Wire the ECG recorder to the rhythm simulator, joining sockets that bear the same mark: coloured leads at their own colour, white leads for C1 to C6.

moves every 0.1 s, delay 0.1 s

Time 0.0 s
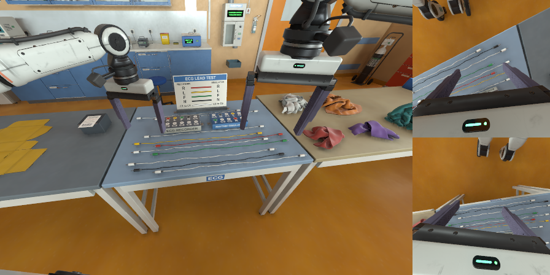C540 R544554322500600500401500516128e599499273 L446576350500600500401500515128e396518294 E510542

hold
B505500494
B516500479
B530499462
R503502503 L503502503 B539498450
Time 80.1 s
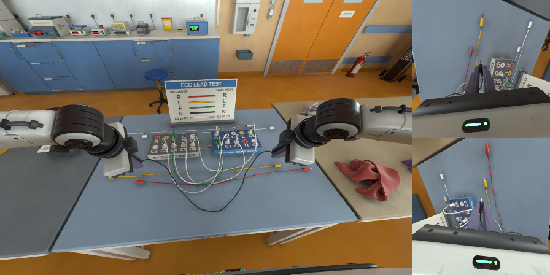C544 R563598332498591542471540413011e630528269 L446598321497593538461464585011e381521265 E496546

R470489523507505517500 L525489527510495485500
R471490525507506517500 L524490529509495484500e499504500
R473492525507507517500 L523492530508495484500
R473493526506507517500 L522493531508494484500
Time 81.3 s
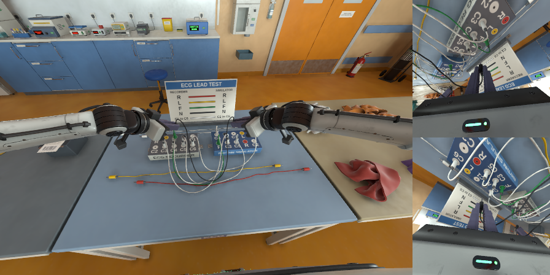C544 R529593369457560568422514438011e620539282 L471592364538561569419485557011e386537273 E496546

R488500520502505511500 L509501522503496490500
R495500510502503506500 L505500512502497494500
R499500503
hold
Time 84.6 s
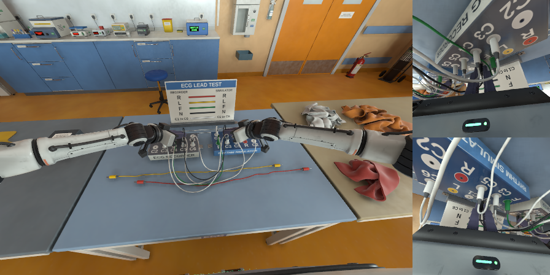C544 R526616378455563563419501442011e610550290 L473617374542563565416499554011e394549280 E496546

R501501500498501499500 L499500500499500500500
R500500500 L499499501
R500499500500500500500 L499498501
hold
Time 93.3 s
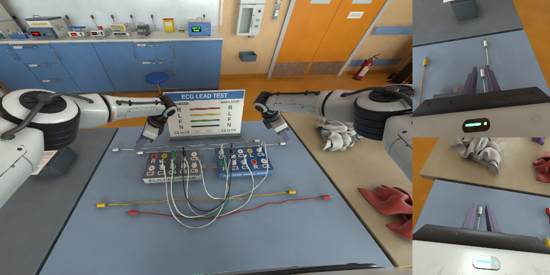C544 R600617369564576506509500400024e587535304 L422617353436577495491500600024e432534297 E496546

hold
R500499500
R500498500
hold
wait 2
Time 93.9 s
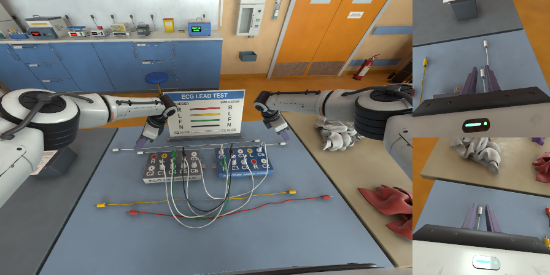C544 R599617369564576506509500400024e587534304 L422617353436577495491500600024e432534297 E496546

R501511499 L499511500500499500500
R501521499 L499520500500498500500
R500524500500500501500 L500523500
R499520500 L501520501e505520499
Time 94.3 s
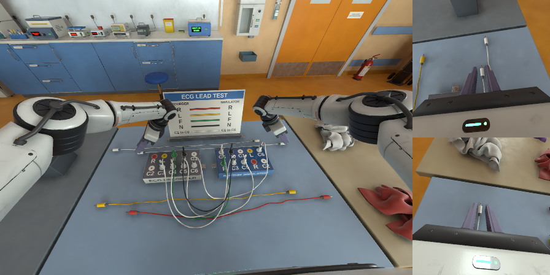C545 R600624369564577505509500400024e586539304 L422624353436577493489500599024e434540297 E496546

R499515500 L500515500
R500511500 L499511500
R500506500 L500506500
L500502500500500500500
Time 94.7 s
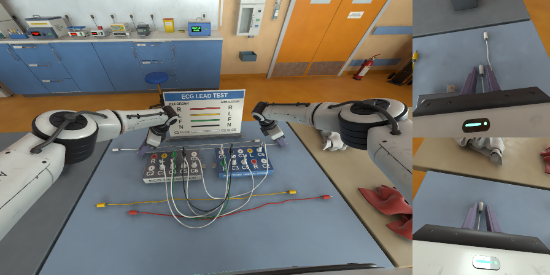C544 R600629369564577506509500400024e584542304 L422629353436577493489500599024e435545297 E496546

hold
R500501500500500500476 L500502500500500500476
hold
hold
hold
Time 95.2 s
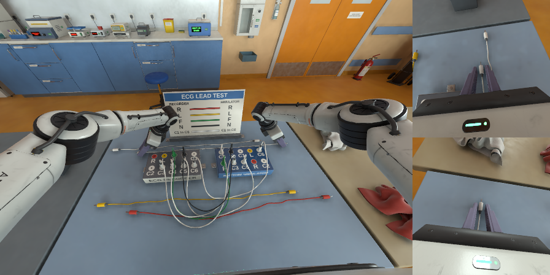C544 R600629369564577506509500400012e584542304 L422629353436576493489500599024e435545297 E496546

hold
hold
hold
hold
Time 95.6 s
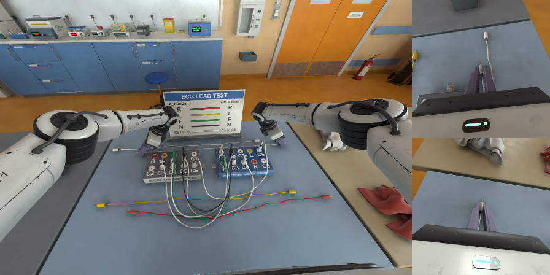C544 R600629369564577506509500400011e584542304 L422629353436576493489500599012e435545297 E496546

R497488501503501506500 L503489501503499495500
R494474502506501512500e530470492 L506475502507499489500
R492464501508502515500 L508464502509498486500
R489464500508502516500 L511463502510498485500
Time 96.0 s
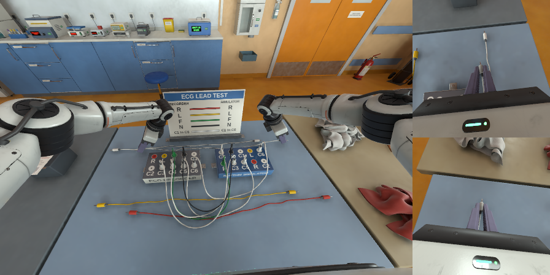C544 R597619369552585511506509401011e595533301 L424620354446584500488492599012e423534296 E496546

R486469501507503517500 L515468503510497485500
R483473500507504517500 L518472503509496485500
R479477499507505517500 L522477503509496485500
R476481499507505517500 L525481504509496485500e482488490
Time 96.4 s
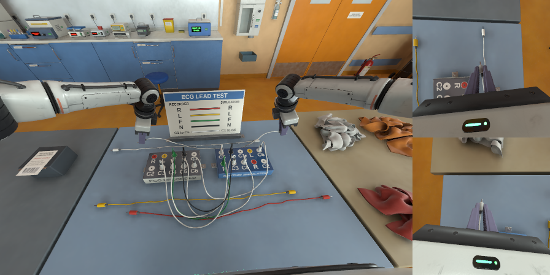C544 R590607369530593519497521402011e607526293 L432607355467594512480481596012e410525290 E496546

R474485499507505516500 L527485503509495485500e485491491
R473487499507506516500 L530486504509495484500e486495492
R472488499507506517500 L531488504508494484500
R471489499507506517500 L531489504508494485500
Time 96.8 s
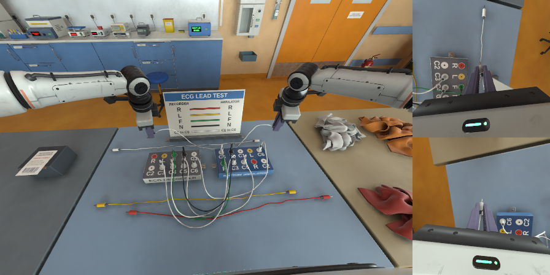C544 R578600369508596528482529406011e614525288 L445601357488596523466474591012e404522287 E496546

R471491497506506517500 L532491503508494485500
R471491497506507516500e511501489 L532491503508494485500
R471491496505507516500e510502490 L531491501508494485500
R472491495505507517500e510503490 L530491500508494484500
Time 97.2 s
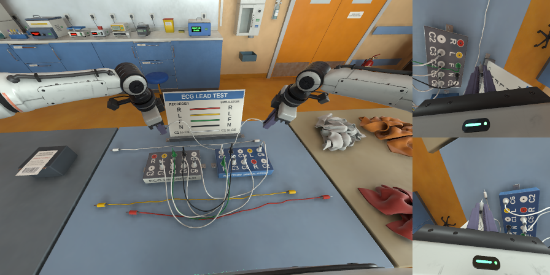C544 R565596367488592537465531412011e619526283 L459596358506594535452472583012e400524284 E496546

R474492494505508517500 L529491499507493484500
R476492492504508517500 L528492498506493484500
R477492491503508517500 L527492496506492485500
R478492490503509516500 L525492493505492485500
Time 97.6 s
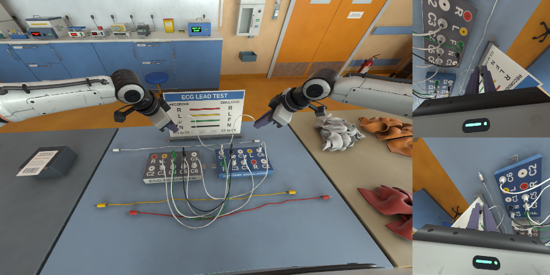C544 R554593364471584545447525419011e624529278 L472593357523586546437477574012e396527282 E496546

R480493488502509516500 L523492491504492484500e492505494
R483494486501509516500 L520494489503491484500
R485494484500510516500 L520494488503491484500
R485494484499510516500 L519494487503491484500
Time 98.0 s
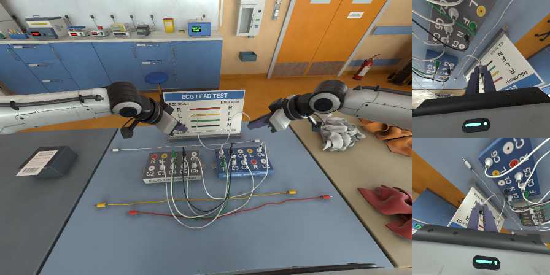C544 R546590358459575552430512429011e629531271 L481590353535576555423490564012e392530279 E496546

R486494485499509515500 L517495487502491485500
R488496486500508513500 L515496489502492487500
R492497492500505508500 L509497494501496492500
R497499497 L503499498
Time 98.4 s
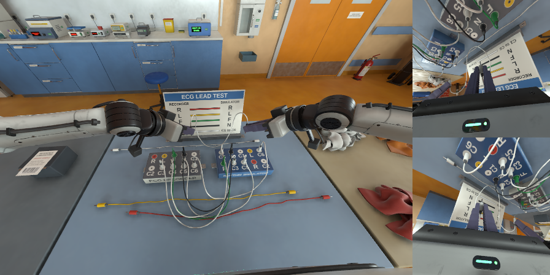C544 R541588352452567557422498438011e631534267 L487588348542567561416503555012e390536278 E496546

hold
R500501500500500500500
hold
hold
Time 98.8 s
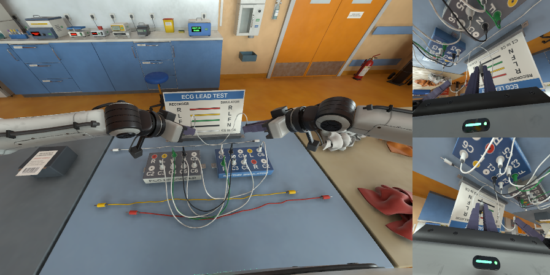C544 R541588352452567557422497438011e631534267 L487588348543567561417503555012e390536277 E496546

hold
R501513498501500500500 L500513497502500500500
R501527495503500500500 L501528494503500500500
R500537494504500501500 L501538493504500500500
R500541494503500501500e499513500 L501542494503500500500e502527497
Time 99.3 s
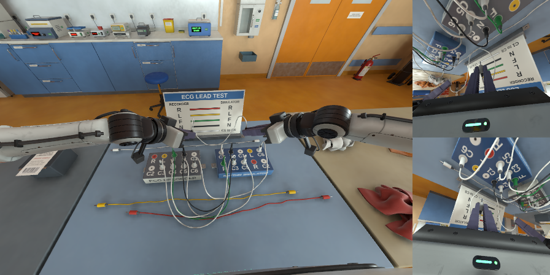C544 R541595351452565559422499438011e632538266 L488595347543565563417502555012e390543276 E496546

R500536495 L501537495502500500500e503524497
R500528498 L500528498e503517498
R500520499 L500520499
R500514500 L500515500
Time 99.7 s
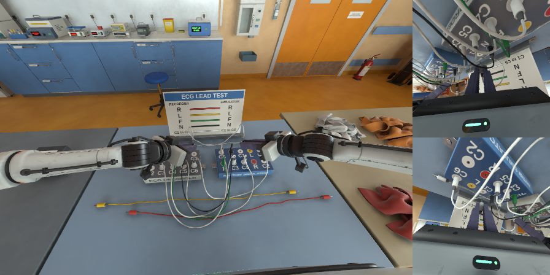C544 R541610349451563560422499438011e631542267 L488610345542564564417500555012e391551276 E496546

R500510500 L500511500
R500509500 L499509500
R501508500 L499509500
R501508500 L499510500
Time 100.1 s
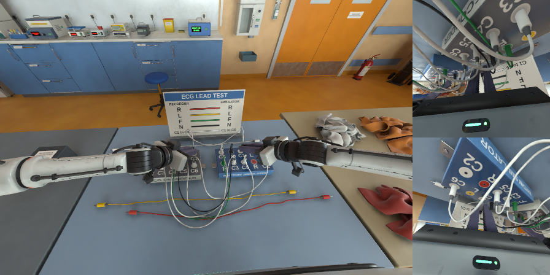C544 R541614349451563560422499438011e630544267 L488614345543563565417500555012e391554275 E496546

R501508499
R501506499499500499500
hold
hold
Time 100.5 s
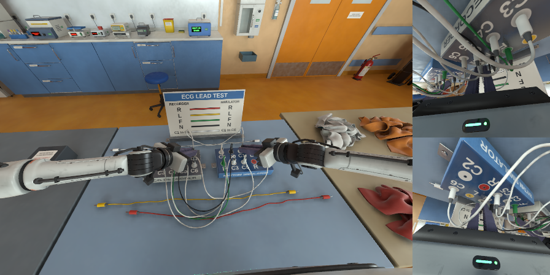C544 R541615349451563561422500438011e630545267 L488615345542563565417500555012e391555275 E496546

R501507500 L500507500499500500500
R501511499498500499500 L500511500498500501500
R501515499 L500515500
R501518499497500498500 L500517499497500501500
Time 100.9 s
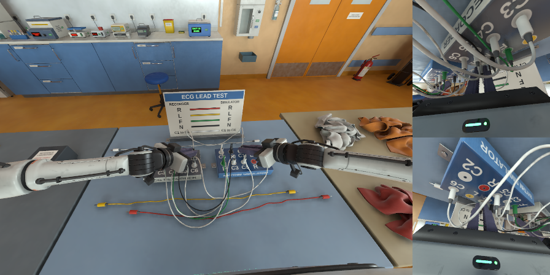C544 R541616350451562561422500437011e630546268 L488616346542563565417499555012e392556276 E496546

R501517499 L499517499
R502513499 L499512499
R501506499497501499500 L500506500498500500500
R501500500498501499500 L500499500
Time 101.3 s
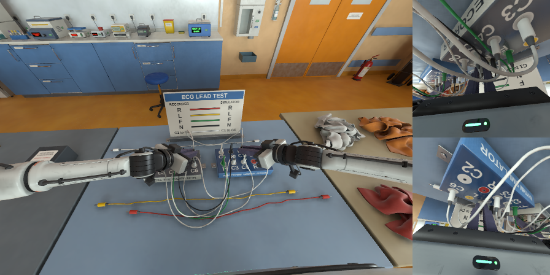C544 R541617350451562561422500437011e630546268 L488617345542563565416499555012e392556275 E496546

R500499500 L500498501499500500500
R500498500
R500498500500500500500
hold
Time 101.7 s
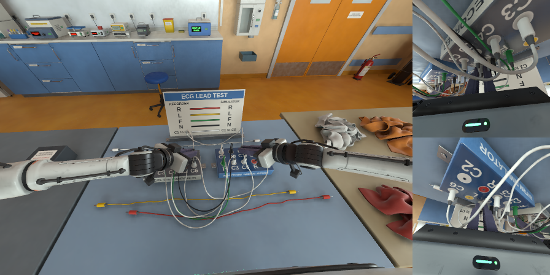C545 R541617349452564560422500438011e630545268 L488617345542564564416500555012e392555275 E496546

R500498500500500501513 L500498500500500499513
hold
L500498500501500500500
hold
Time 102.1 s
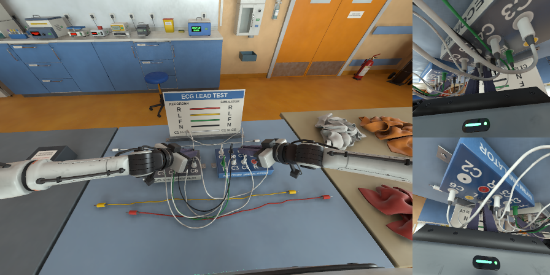C545 R541617349452564560422499438011e630545268 L488616345542564564416500555025e392555275 E496546

hold
hold
hold
hold
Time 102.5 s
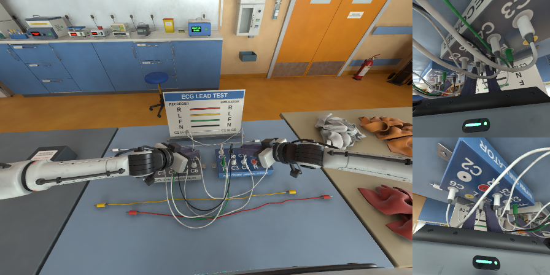C544 R541616349451563560422499438024e630545268 L488616345542564565416500555025e392555275 E496546

R501501500 L500499500
R502493498 L499493498e497491501
R504484496500500499500 L497484496e495487500
R504476495499498497500 L496475495498502502500
R504470495498497494500 L496469494496503505500
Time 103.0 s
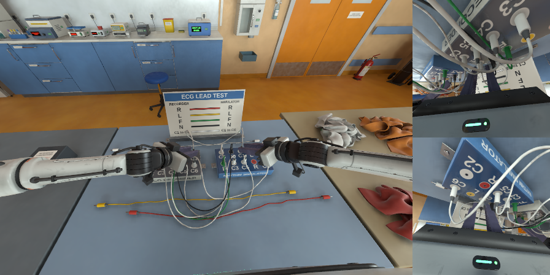C544 R542612348452564560422500438024e631541266 L487612344542564564416499555025e390550275 E496546

R506462493496496491500 L495462493495504509500
R507459490495495489500 L492459490494505511500
R509466488494493487500 L487465486493507512500
R511476487493492486500e497482504 L481476484492507514500e498479498
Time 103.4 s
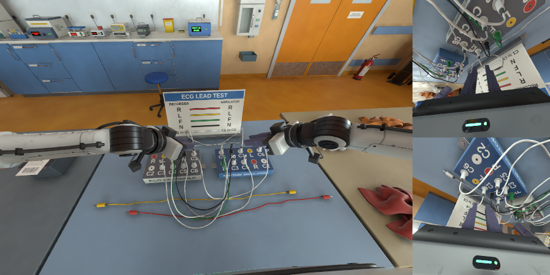C544 R545595345458573553427507432024e633532264 L484595340537574556421493561025e389533276 E496546

R512485486492492485500e496484507 L477486483491507514500e499468496
R513493486493493485500e494487509 L475493483491508514500e499466495
R514498486493493485500 L474496483491507514500
R514499486493492484500 L473500482491507515500
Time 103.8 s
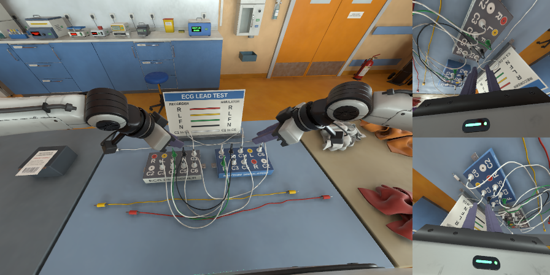C544 R551589338470586541438515423024e631526267 L474589333525587543431485571025e388522274 E496546

R514501486493492484500 L472503483492507515500
R515503485493493485500 L471504482492507515500
R516505485493493485500 L470504482491507514500
R516506484493493485500 L469505481491507514500
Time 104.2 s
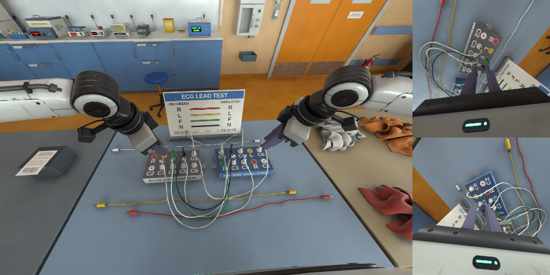C544 R557590332488595529452519415024e628523272 L461590324509595530443481580025e387519273 E496546

R516506484493493485500 L467506480491507515500
R517507483493493485500 L466507479492507515500e499494497
R518509482493493485500 L465509479492507514500e497495495
R519510482493493485500 L463510478492507514500e497498495
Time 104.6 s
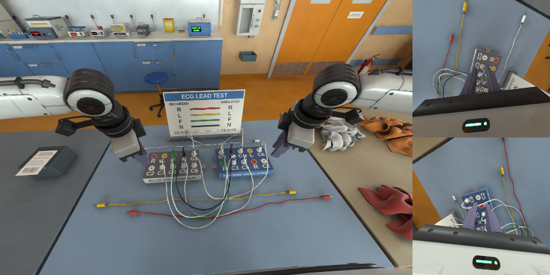C544 R565593324507598518466520408024e625521275 L447593316491598517456481588025e386517271 E496546

R519511481493492484500 L460511477491507515500e494501494
R520512481493492484500 L459512477491507515500e494502494
R521514480493493485500 L459514476492507515500e493504493
R521515480493493485500 L459515476492507515500e492506493
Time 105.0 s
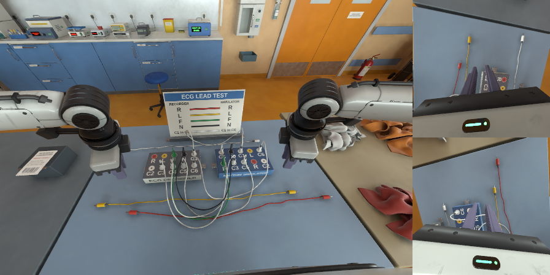C544 R573598316528595511482516403024e622521279 L429598305471596507470484594025e383518267 E496546

R519516481493493485500 L461516477492507514500e495505495
R517517484493493485500 L464518480492507514500
R515521487493493485500 L470521484492507515500
R512524490494492485500 L478523488492507515500
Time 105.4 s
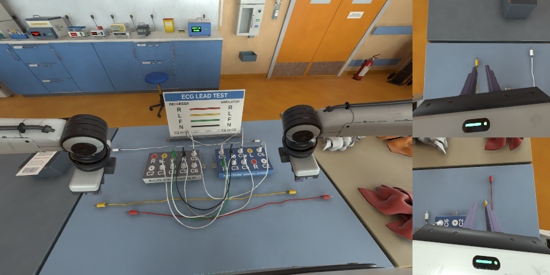C544 R582605308549587505495508400024e616524286 L413606296452587500483491598025e382521267 E496546

R508525494494493487500 L488525493492506513500
R504524498495495489500e476511521 L495524498494505511500
R502517500497497493500 L498517500497503506500
R500509500 L499509500
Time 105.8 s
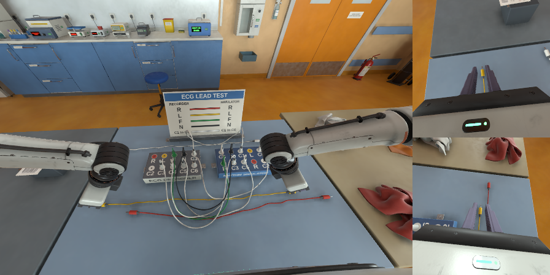C545 R585616306564577504506500400024e607529294 L408616293436577496493499600025e389527276 E496546

hold
L501501500500500500500
hold
hold
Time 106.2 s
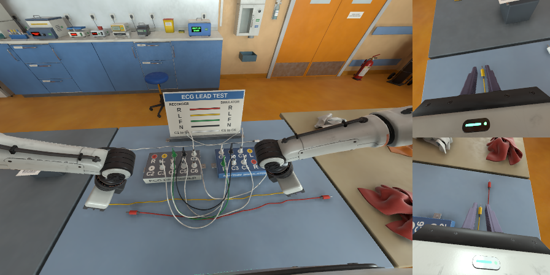C544 R585618306564576504506500400024e606530294 L408618293436576496493500600025e389528277 E496546

R499510500500499501500 L500509501
R499520499500498501500 L499519501500499499500
R499523499 L500522501
R499519500 L500519500
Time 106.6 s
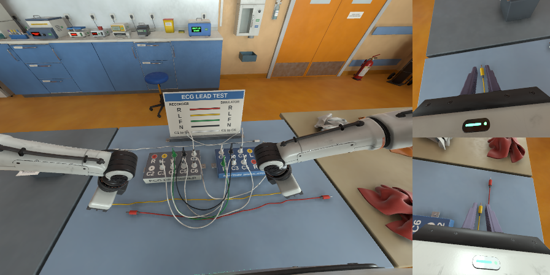C544 R585623306564577505508500400024e605533295 L407623293436577495492500600025e390531278 E496546

R500515500 L500515500
R500511500 L500511500500500500500
hold
R500502500
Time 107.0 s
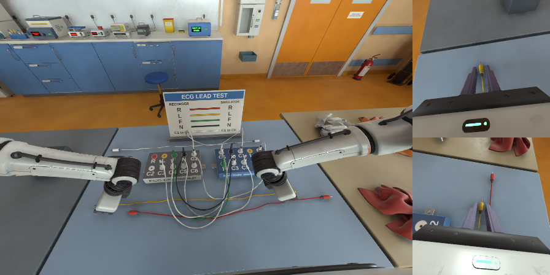C544 R584629306564577505508500400024e604536296 L407629293436577495492500600025e392534279 E496546

R500501500500500500476 L500501500500500500476
hold
hold
hold
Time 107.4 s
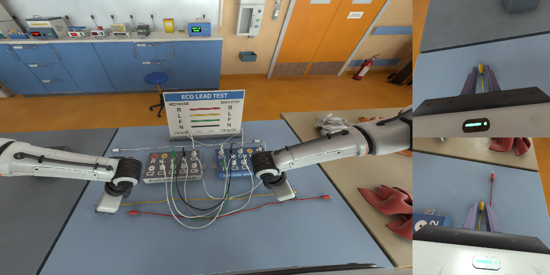C544 R584629306564577505508500400012e604536296 L407629294436577495492500600023e392534279 E496546

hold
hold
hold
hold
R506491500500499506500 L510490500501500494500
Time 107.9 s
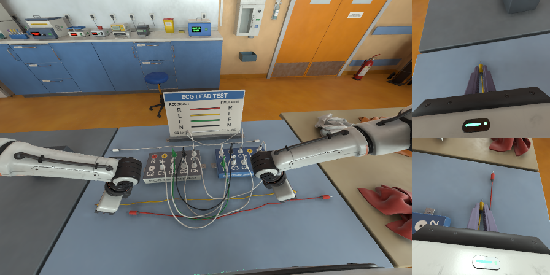C544 R584629306564577505508500400012e604536296 L407629294436577495492500600012e392534279 E496546

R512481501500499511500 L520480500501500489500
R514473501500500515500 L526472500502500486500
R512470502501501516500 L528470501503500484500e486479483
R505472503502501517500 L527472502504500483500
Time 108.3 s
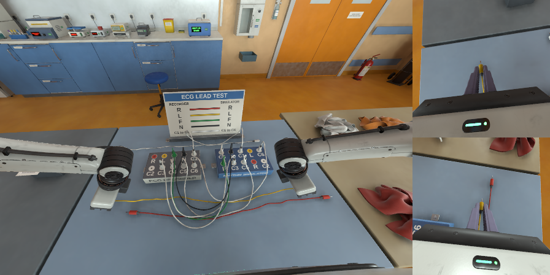C544 R590618307546588506508503400012e623528279 L418618294453588499492498600013e385526273 E496546

R499476502502501517500 L526475503505499483500
R492478503503501517500 L524478504505499483500
R488480504504501518500 L522481505505499483500
R484483503504502518500 L520483505506498483500
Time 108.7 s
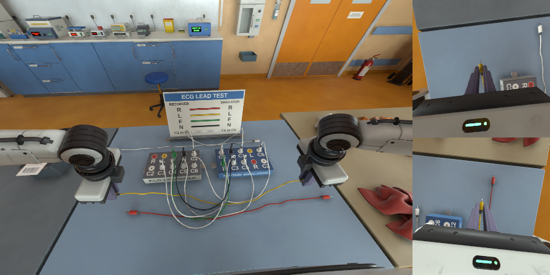C544 R587608308521597510505509401012e634528261 L429608296477597506490492599012e378523262 E496546

R482484503504502517500 L519483505506498483500
R480484504505502517500 L518484506507498483500
R479485505505503518500 L518485507507498483500
R479487506505504517500 L518486509507497484500
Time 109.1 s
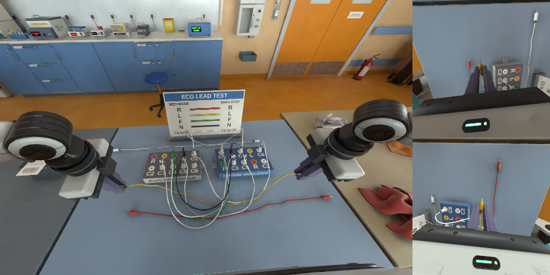C544 R578601310495599516498516401012e638530249 L437601298502599516484485597012e371524250 E496546

R480488508505505517500 L517487511507496484500
R481489510505506517500 L515489512507495484500
R482490512506507516500 L514490514507494485500
R483492514506508515500 L513491517507493485500
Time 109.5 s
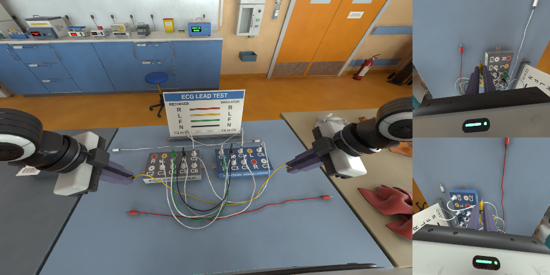C544 R570596314473593526484522404012e640533242 L444595304523593527472480594012e368528241 E496546

R484493516505509515500 L511492519507492486500
R485494518505511515500 L510494520507491487500
R486495519505512514500 L510495520506490487500
R488497520505512513500 L509497521506490487500
